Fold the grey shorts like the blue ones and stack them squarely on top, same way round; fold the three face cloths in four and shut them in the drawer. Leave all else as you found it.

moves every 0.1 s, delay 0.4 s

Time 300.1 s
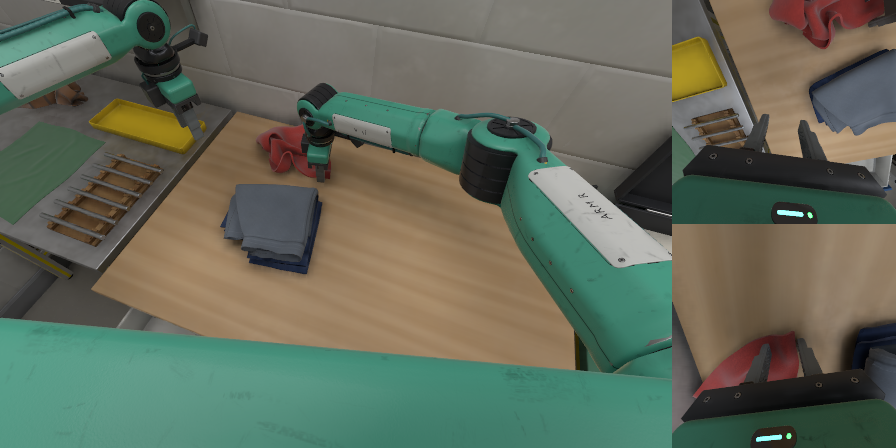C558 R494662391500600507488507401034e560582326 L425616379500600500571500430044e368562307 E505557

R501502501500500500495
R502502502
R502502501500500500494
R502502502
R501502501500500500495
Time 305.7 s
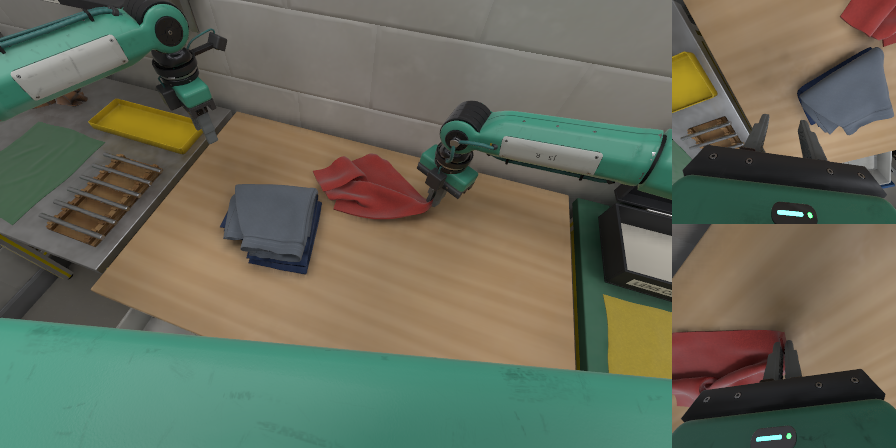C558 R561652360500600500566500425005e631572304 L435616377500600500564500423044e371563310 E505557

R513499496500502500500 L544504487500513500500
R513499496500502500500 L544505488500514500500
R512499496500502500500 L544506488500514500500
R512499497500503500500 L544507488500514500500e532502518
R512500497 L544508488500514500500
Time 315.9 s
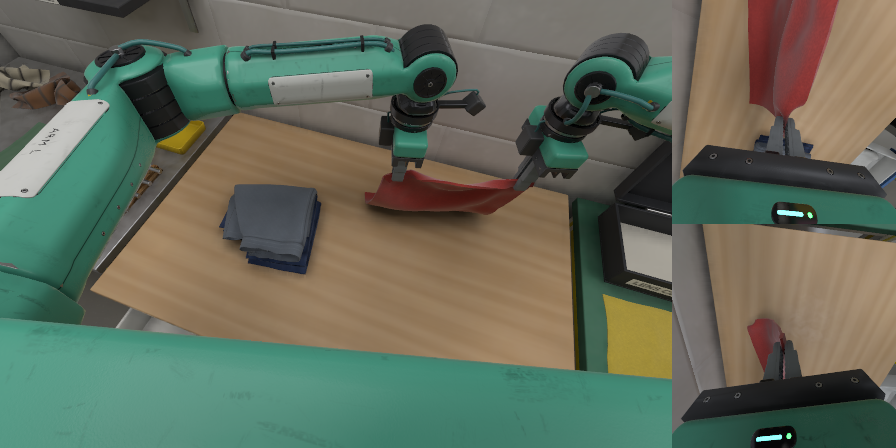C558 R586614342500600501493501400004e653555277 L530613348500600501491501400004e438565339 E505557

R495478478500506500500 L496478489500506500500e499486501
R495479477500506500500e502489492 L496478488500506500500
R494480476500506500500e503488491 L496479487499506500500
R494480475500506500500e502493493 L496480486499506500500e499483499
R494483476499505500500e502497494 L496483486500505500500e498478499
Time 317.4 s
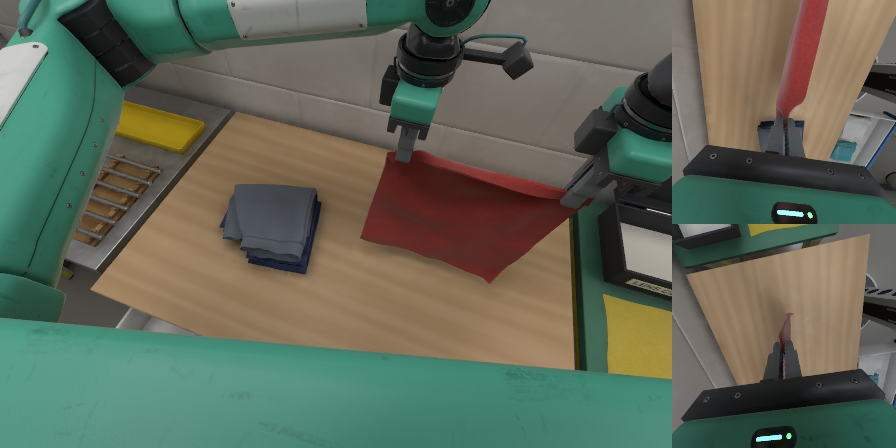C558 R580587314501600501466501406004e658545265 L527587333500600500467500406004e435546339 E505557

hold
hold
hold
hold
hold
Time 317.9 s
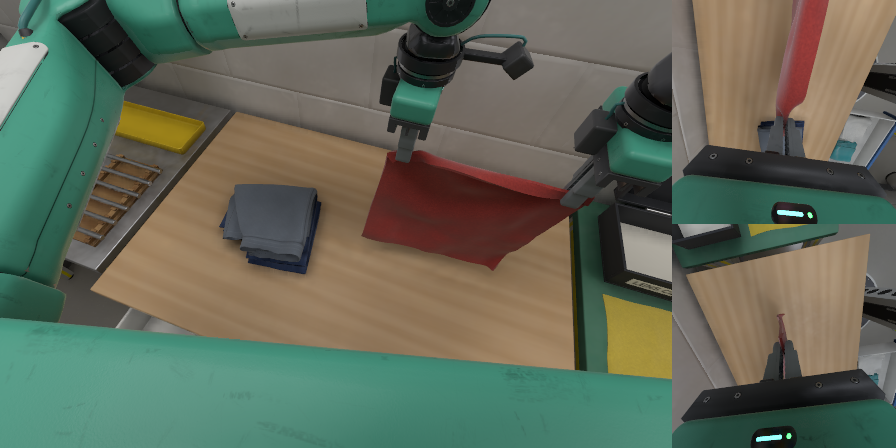C558 R580587314501600501466501406004e658545265 L527587333500600500467500406004e435546339 E505557

hold
hold
hold
hold
hold
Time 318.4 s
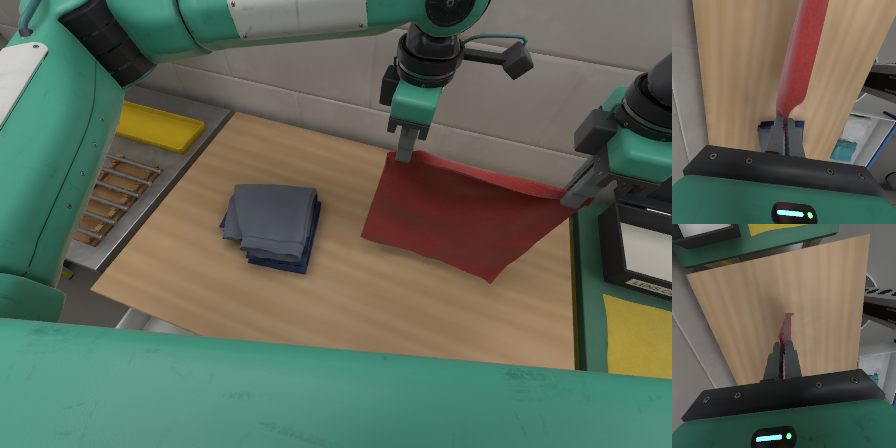C558 R580587314501600501466501406004e658545265 L527587333500600500467500406004e435546339 E505557

hold
hold
hold
hold
hold
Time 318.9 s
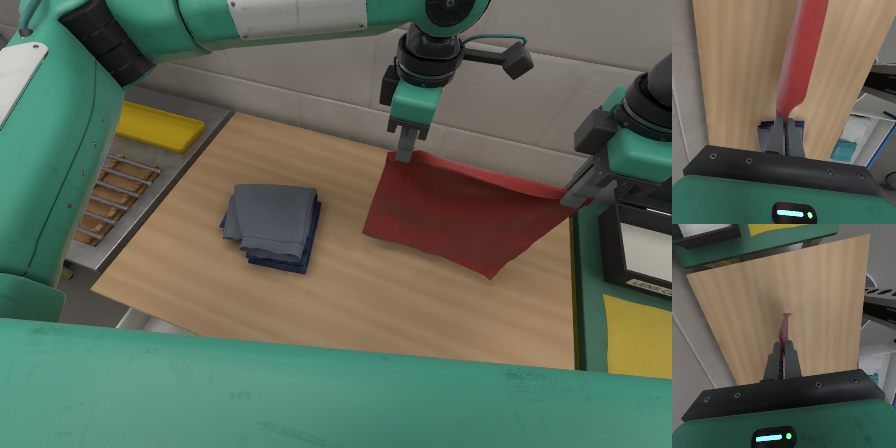C558 R580587314501600501466501406004e658545265 L527587333500600500467500406004e435546339 E505557

hold
hold
hold
hold
hold
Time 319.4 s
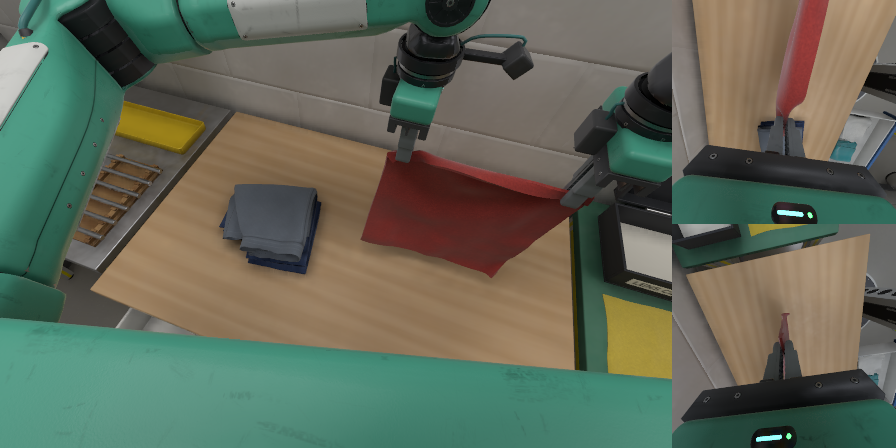C558 R580587314501600501466501406004e658545265 L527587333500600500467500406004e435546339 E505557

hold
hold
hold
hold
hold
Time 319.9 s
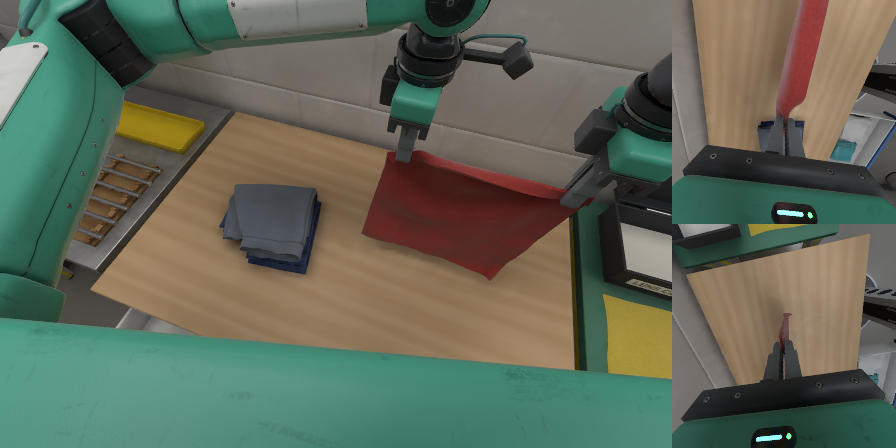C558 R580587314501600501466501406004e658545265 L527587333500600500467500406004e435546339 E505557

R499499500
R499498501500500500500 L498499500
R498498502 L498499501 B498500499
R498499502 L498499502 B497500498
R498499502 L498499502 B496500498
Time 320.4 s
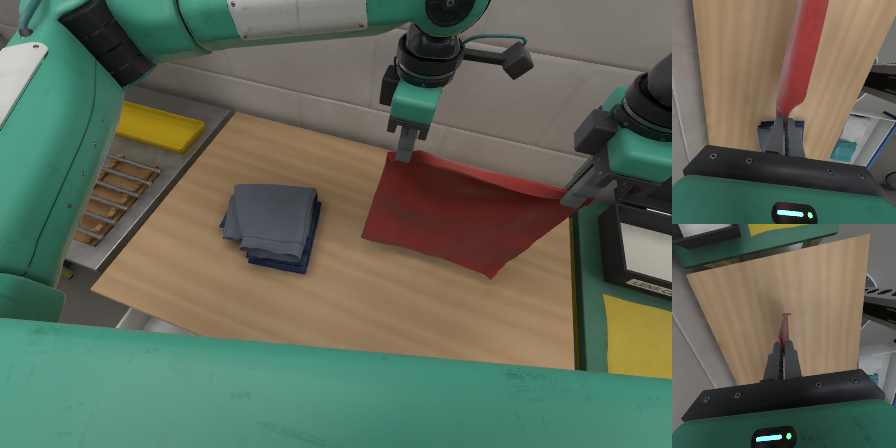C558 R580587314501600501466501406004e658545265 L527587333500600500467500406004e435546339 E505557

R498499504 L498499503 B496501498
R498499506500499500500 L497499505 B495501498
R497499508 L496499506500499500500 B494500497
R497499508 L497499507 B493500496
R498499508 L498499507 B492501496
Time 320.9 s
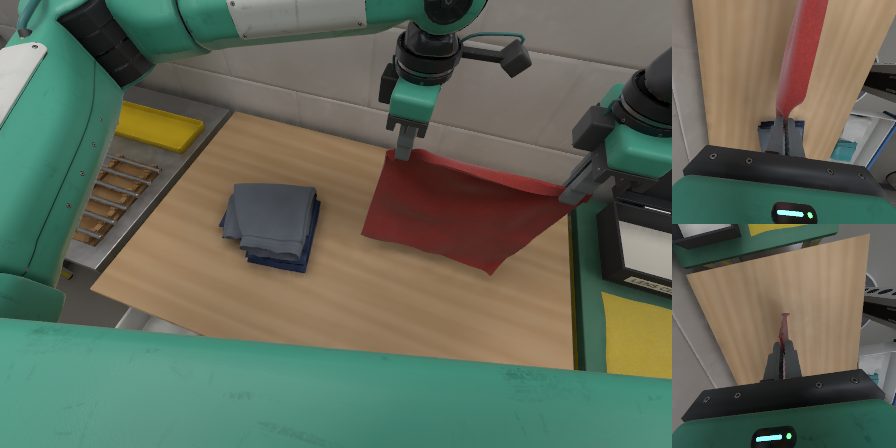C558 R580587315500600500467501406004e658545266 L526587335500600500467500406004e435546339 E505557

R498498509501499500500 L497499508 B491501496
R496498511 L495499509500499500500 B490501495
R496499512500499500500 L495499510 B490501495
R496499513500499500500 L496499511501499500500 B489501494
R496499514500499500500 L496499512501499500500 B488500494
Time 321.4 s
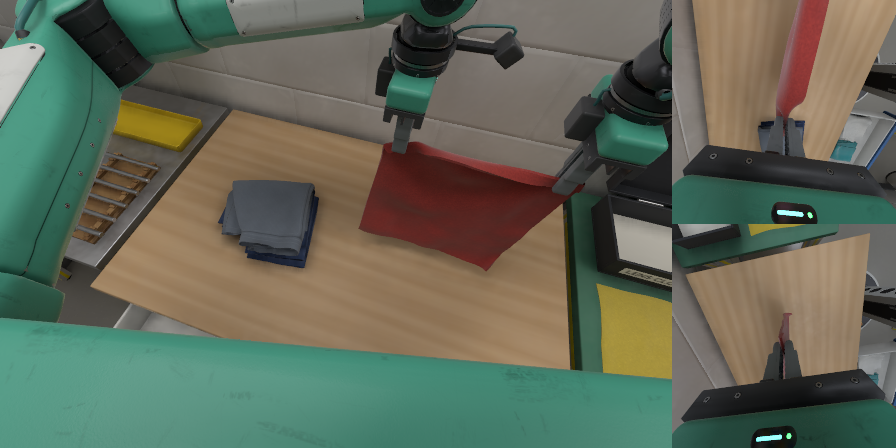C558 R580587320500600500468500405004e656545270 L525587338500600500468500405004e434546339 E505557

R496499515500499500500 L496499511500499500500 B488501494
R496498515 L495499512500499500500 B487501494
R495498516501499500500 L493499514500499500500 B486501493
R494499517501498500500 L493499514500498500500 B486501493
R495499517 L495499514 B486501492
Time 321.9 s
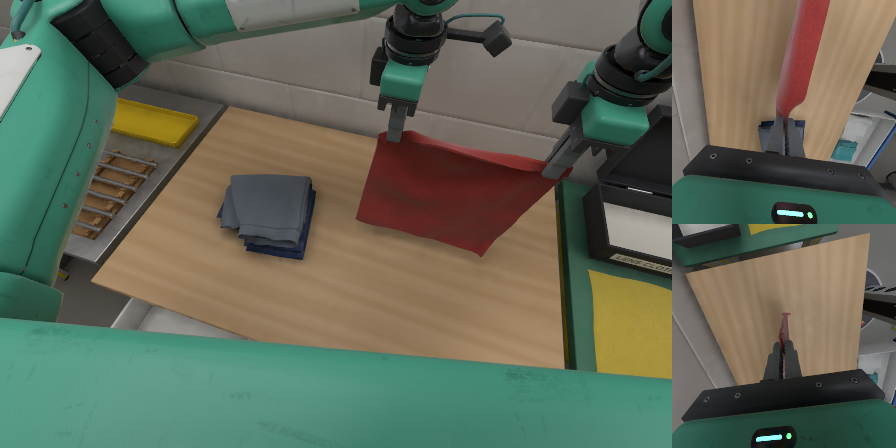C558 R578587327500600500470500405004e654545275 L524587344500600500470500405004e433547339 E505557

R495499518500499500500e491496514 L495500515501499500500 B485501492
R495499519500498500500 L494499516501499500500 B484501492
R494498518 L493498515500499500500 B484502492
R494498519501499500500 L492499516500498500500 B484502492
R493498520501499500500 L493499516 B483501492
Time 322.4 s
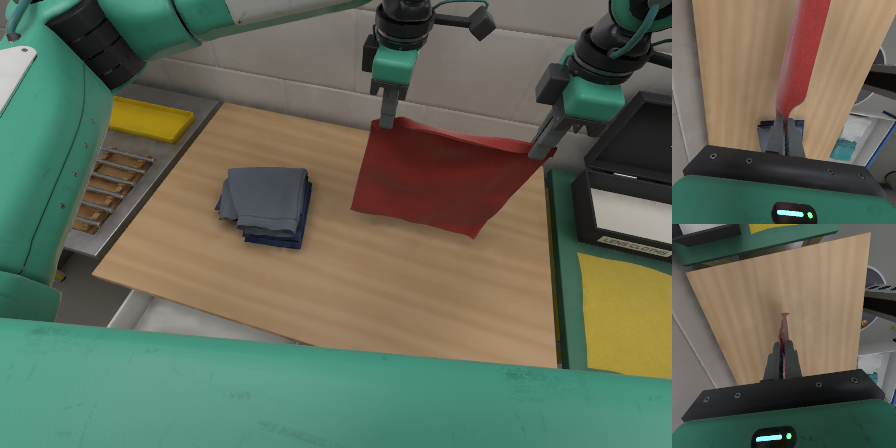C558 R576587336500600501472501404004e650545281 L521587352500600500473500404004e431547339 E505557

R493499521500498500500 L493499517500498500500 B483501492
R494499520500498500500 L494499517 B483501491
R494498520 L492499517501499500500 B483502491
R493498521501499499500 L492499517501498500500e500499500 B482502491
R492499521501498499500 L491499517e501496500 B482501491
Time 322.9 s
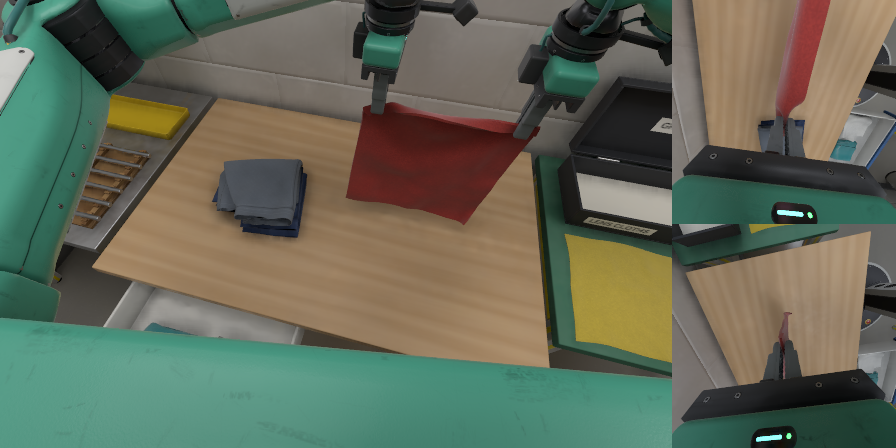C558 R574587347500600501475501403004e645544288 L518587361500600500475500403004e430547338 E505557

R492499520500498500500 L491499517500499500500 B482501491
R493499520500498500500 L493499518500498500500 B483501491
R492499521 L493499518 B483502491
R492499521501499500500 L491499517501498500500 B482502491
R492499521501498500500 L491499516 B482501491
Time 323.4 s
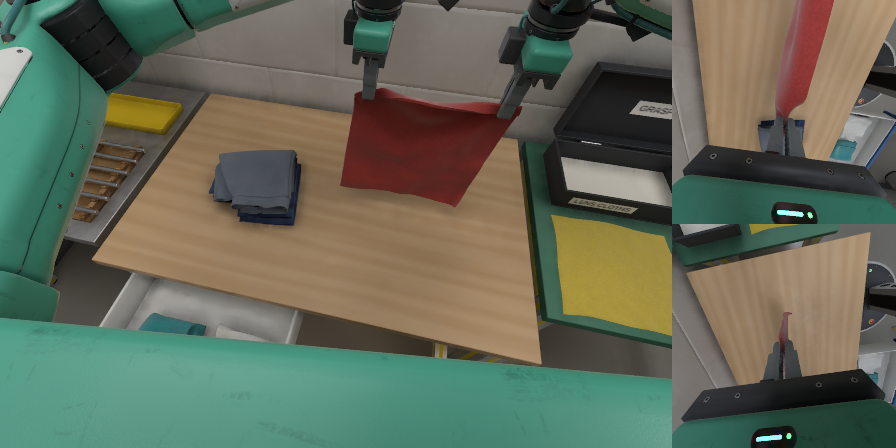C558 R571587359501600501479501402004e639544296 L515587371499600500479500402004e430547338 E505557

R492497519501498500500 L491498515501499499500 B483501491
R493498520 L492498516500499500500 B483501492
R492499520500499500500e482496514 L492499517500498500500 B483502492
R491499520500498500500 L492499516500498500500 B483501492
R492498518 L491499515 B484501491
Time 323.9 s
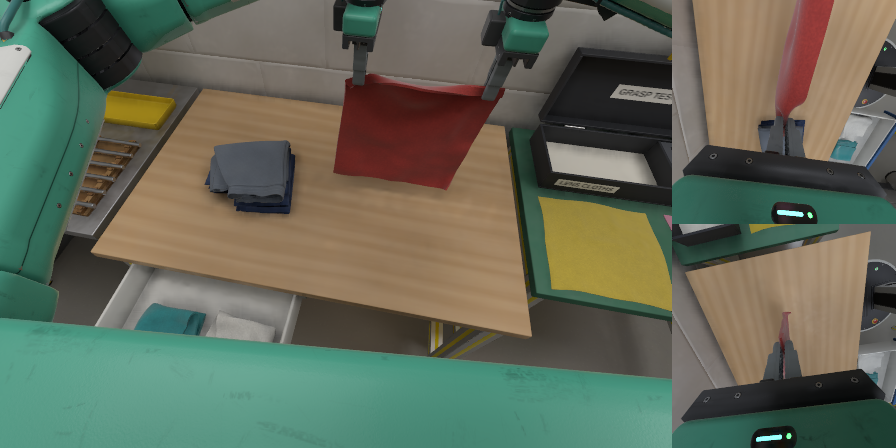C558 R567587370500600500482501402004e632543303 L511587381499600500482500402004e430546338 E505557

R492499517501499500500 L492499514501499500500 B484501492
R493499518501498500500 L493499514501498500500 B485502492
R492499517 L492499514 B485501492
R492499516500499500500 L492499514500499500500 B486501493
R493499515500499500500 L493499513500499500500 B486501493
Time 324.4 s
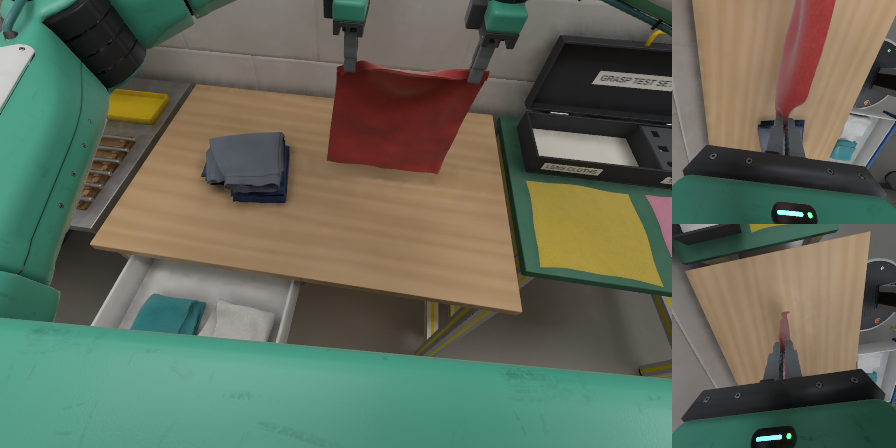C558 R564587381500600500485500401004e623542310 L507586390500600500485500401004e431546338 E505557

R494499515 L493499511 B487501493
R493499514500499500500 L492499511500499500500 B487501494
R493499513 L493499511e508496500 B488501494
R493498512501499500500 L493499510501499500500 B488501494
R494498511501499500500 L494498509501499500500 B489501495
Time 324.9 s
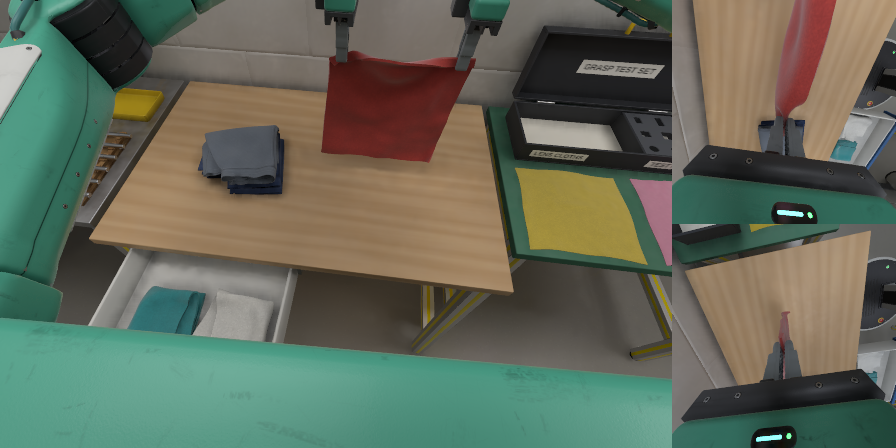C558 R560587391500600500488500401004e615542315 L503586398500600500488500401004e433546338 E505557

R495499510 L495499508500499500500 B490501495
R495499510500499500500 L495499507 B491501495
R496500510 L495500507500499500500 B492501496
R495499508 L495499506 B493500496
R496498506501499499500 L496499505 B493500496
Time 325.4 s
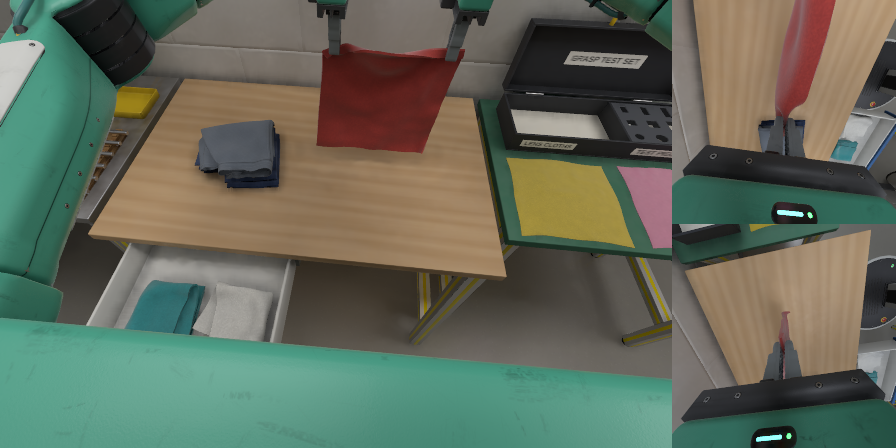C558 R557587398500600500490500401004e607542319 L500587404500600501490501400004e434545338 E505557

R497498505 L497499504 B494501497
R497498504 L497499503 B495501498
R497499504 L497499502 B496500498
R498500503 L498499502500499500500 B496500498
R499499501 L499499501
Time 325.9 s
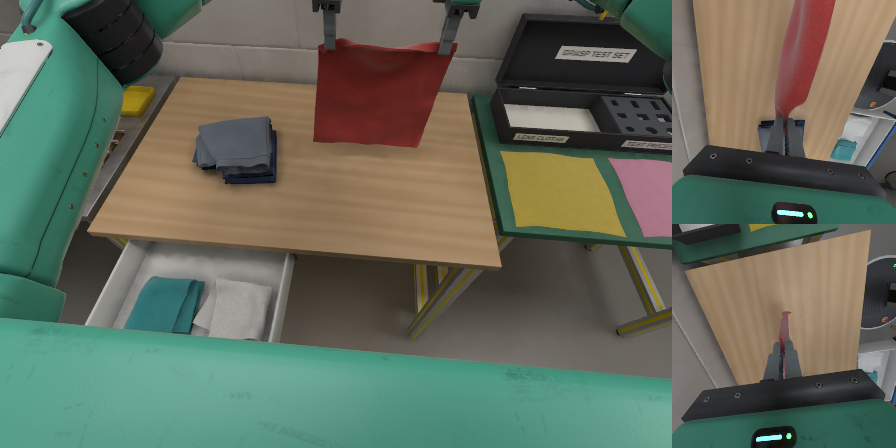C558 R555587403500600500492500400004e601542322 L498587408500600500492500400004e437545338 E505557

B499500499
R499499499500500500500
hold
hold
hold
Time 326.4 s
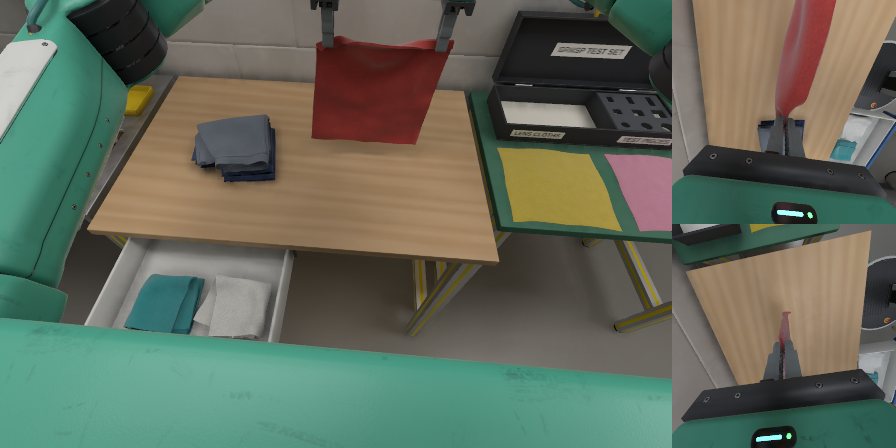C558 R554587406500600501492501400004e597542323 L497587410500600500493500400004e438545338 E505557

hold
hold
hold
hold
hold
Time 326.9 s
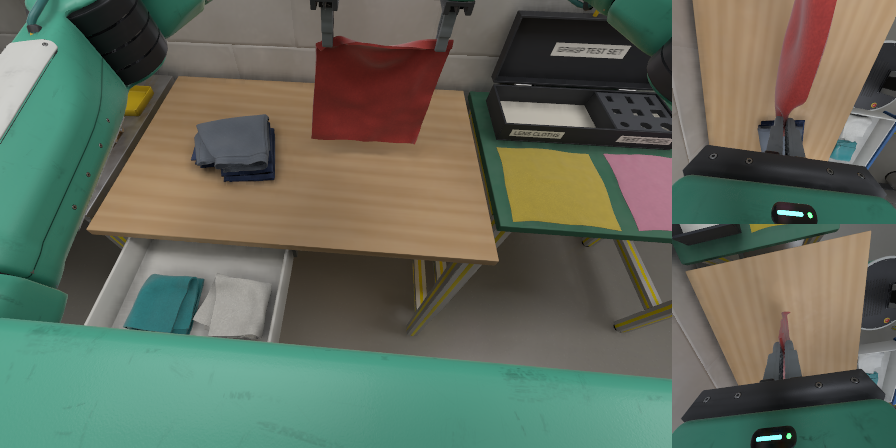C558 R554587406500600501492501400004e597542323 L497587410500600500493500400004e438545338 E505557

hold
hold
hold
hold
hold
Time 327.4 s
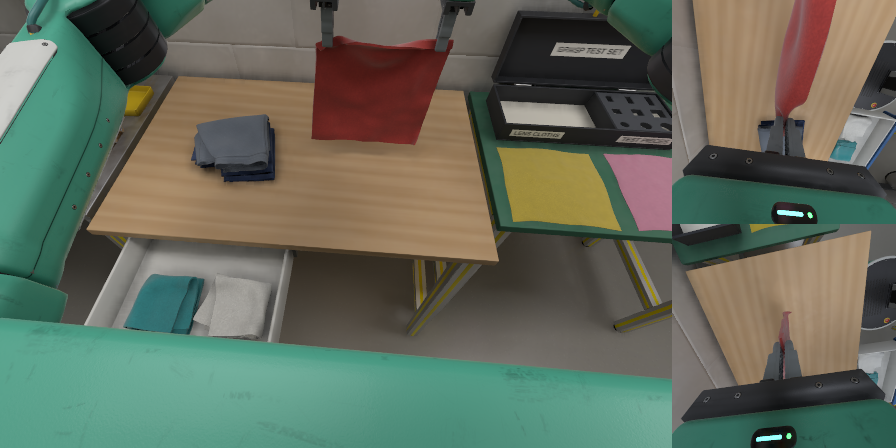C558 R554587406500600501492501400004e597542323 L497587410500600500493500400004e438545338 E505557

R499499493 L499499493
R499500486 L499500487
R499500478 L498500479
R499500473 L497500473
R498501469 L497501468
R498502467 L497502466
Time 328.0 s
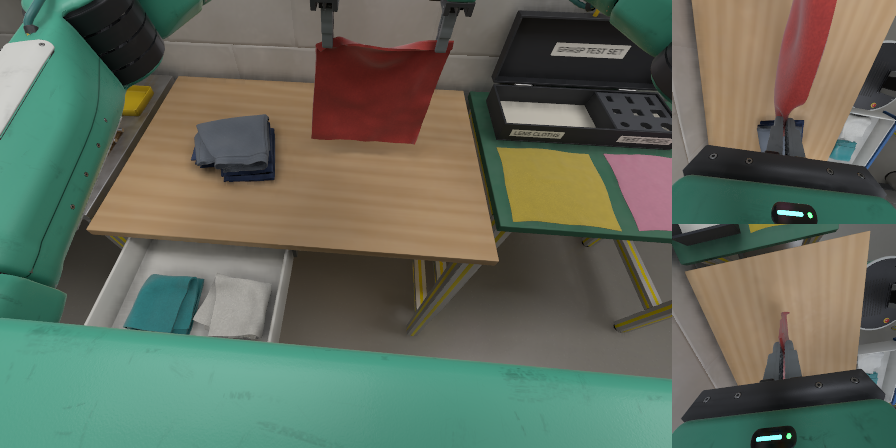C558 R554587404501600501492501400004e598542322 L497587408500600500493500400004e437545338 E505557

R498503466 L497502466e478503496
R498503466 L497502467
R498504466 L497502467499501500500
R498504466 L497503467
R498504466 L496504466
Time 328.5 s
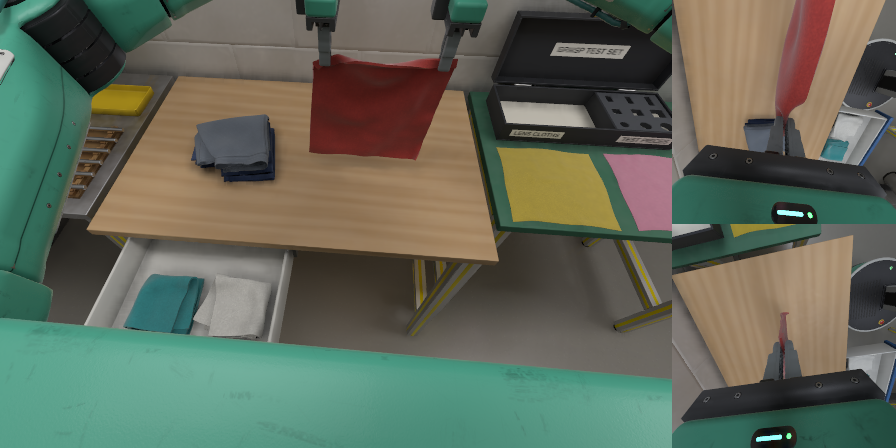C558 R553588390501600501492501400004e610542318 L496588394500600501493501400004e424548337 E505557

R497504466 L496504466
R497505466 L496504466e485504496
R497505466 L497504466e487501496
R497506466 L497505466
R498507466 L497507466
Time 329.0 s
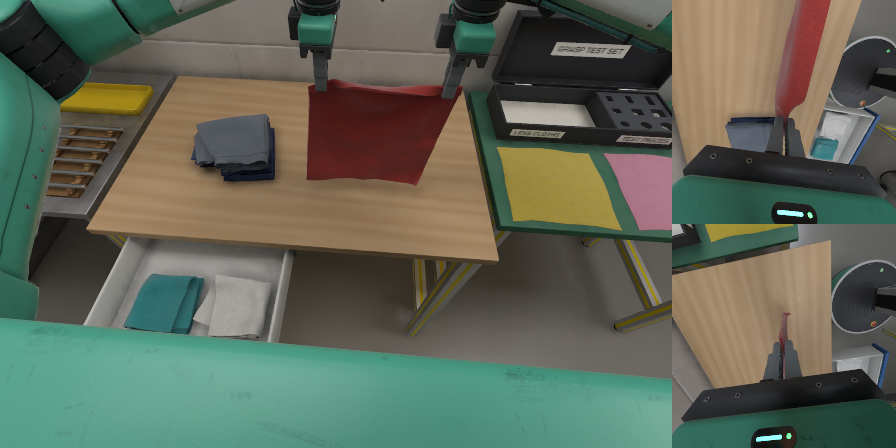C558 R552590372500600501492501400004e621544312 L494589377500600501492501400004e414549335 E505557

R498507467e510502492 L497507468
R497508468e508500493 L497509468
R497510469 L496511469
R498514471 L497514470
R498518477 L498517477
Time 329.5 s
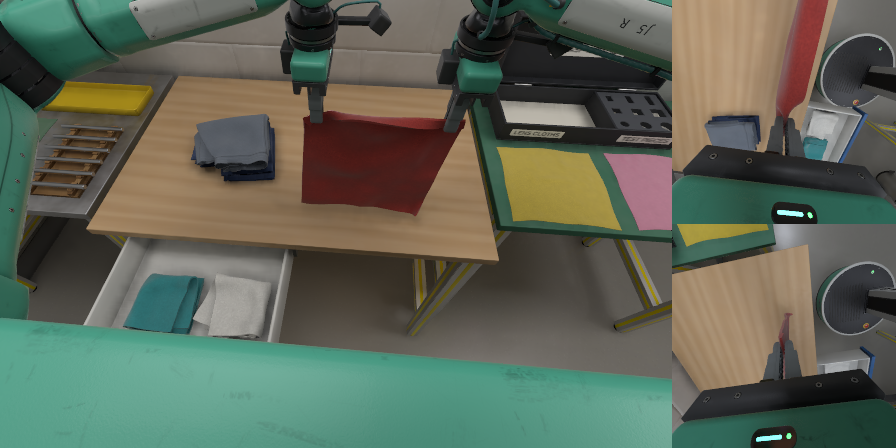C558 R551594355500600501492501400004e629546306 L493593359500600501492500400004e406551333 E505557

R499521487 L499521487
R500523503499500500500 L500524503
R501524518 L501524518
R501522525 L502522524
R501519525 L502520525
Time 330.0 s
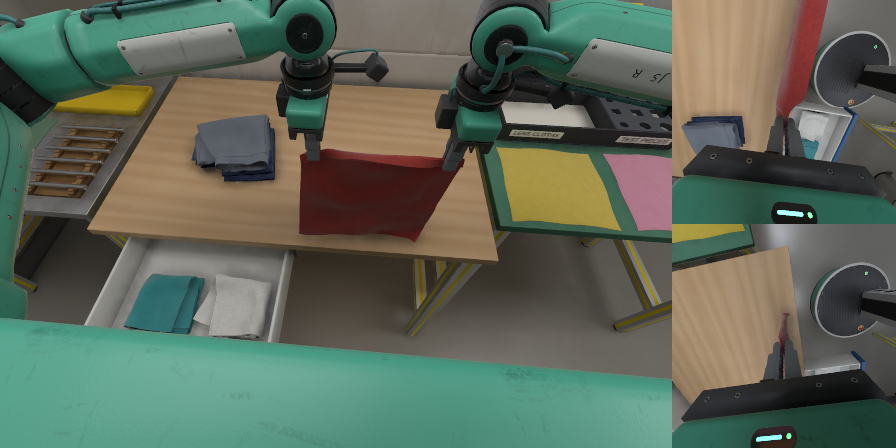C558 R549602341500600501492501400004e634548303 L492601346499600500492500400004e401555332 E505557

R501517525 L501517525
R501516526 L502515526
R502515527 L502515527e509505503
R502515528 L502516528e510506503
R502514529 L502515529e513505504
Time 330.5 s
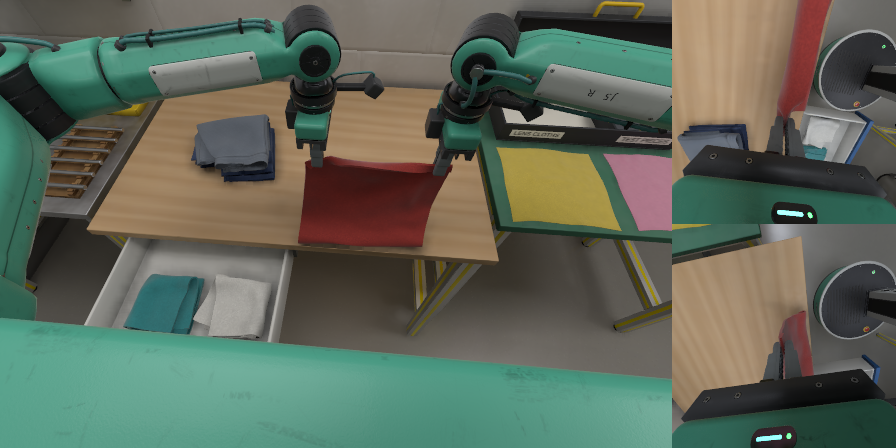C558 R550614351500600500493500400004e631554305 L493613356499600499492499400004e403562332 E505557

R502514528 L503514528
R502514528 L502513528
R502514528501501501500 L502514527
R501514528 L502515527
R501514527 L503515527
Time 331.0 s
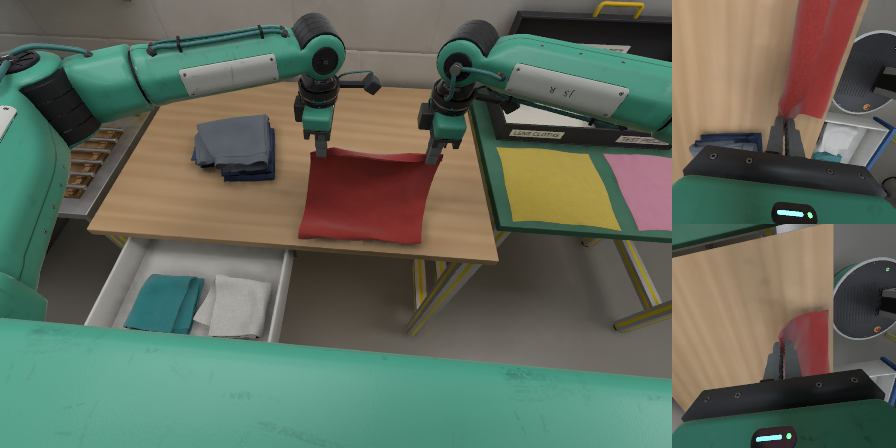C558 R551623366500600500493500400004e625559309 L494622371499600499492499400004e409565333 E505557

R502514528 L502514528
R502513528 L502513527
R502513526 L502512525
R501511524 L502511523
R501508518 L502509518
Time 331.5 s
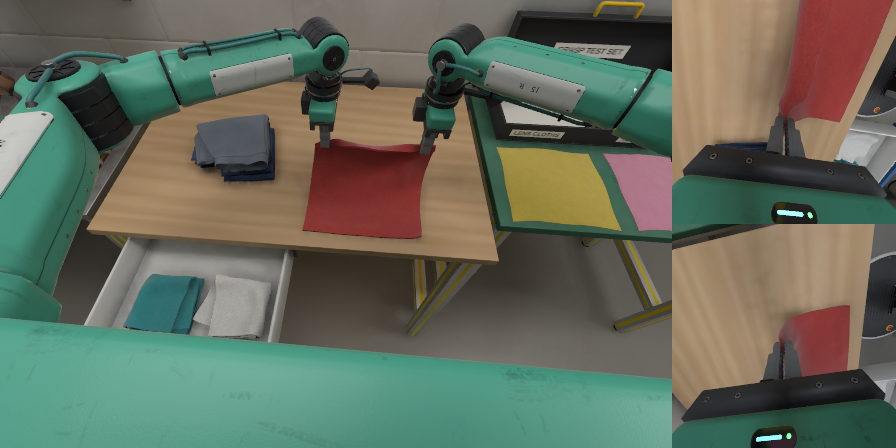C558 R553631382500600500492500400004e618563314 L495630386499600499492499400004e417569335 E505557

R500505512 L501506513
R500502506
hold
hold
hold
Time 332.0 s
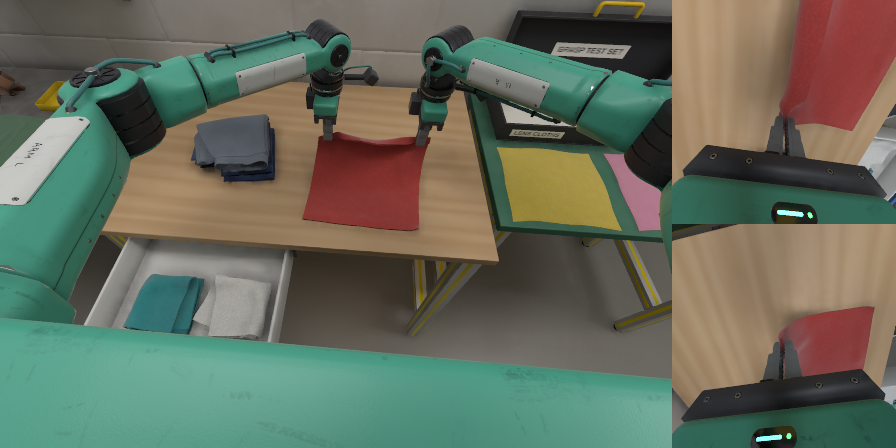C558 R554638394500600500492500400004e608567319 L496637398500600500492500400004e426572336 E505557

hold
hold
R500499499 L500499499
R501499499 L501499499
hold
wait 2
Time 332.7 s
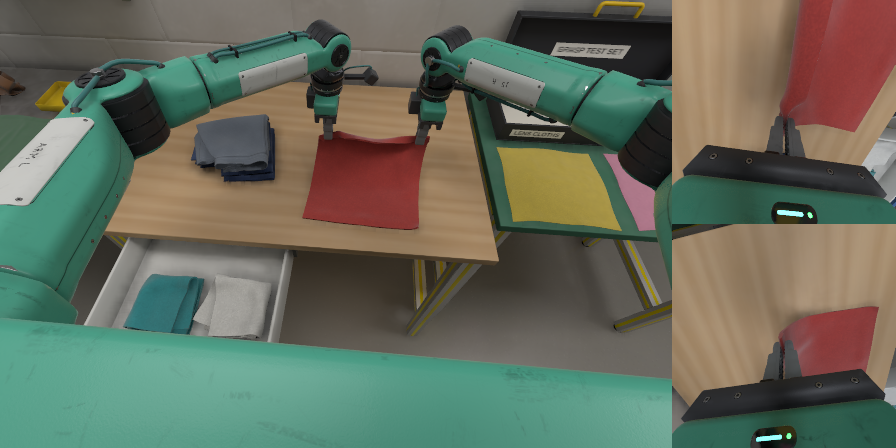C558 R554638395500600500492500400004e607568319 L496637400500600500492500400004e428572337 E505557

R498499495 L498499496500501499500e499499500
R497499490 L496499493e497498501
R495499484500501500500 L494498490500502500500
R495499481500502500500 L494498487500502500500
R495499478499503500500e508497496 L494499484500502500500
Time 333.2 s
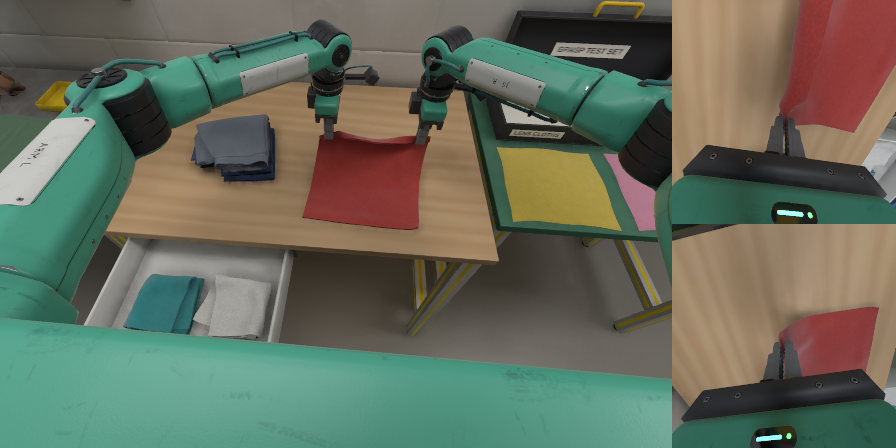C558 R554638395500600500492500400004e607568319 L496637399500600500492500400004e428572337 E505557

R494499476 L494500482500502500500
R495500476500501500500 L494501481
R496501476500501500500 L495501480499501499500
R496503475 L496502479
R496504475500501500500 L495504479500501500500
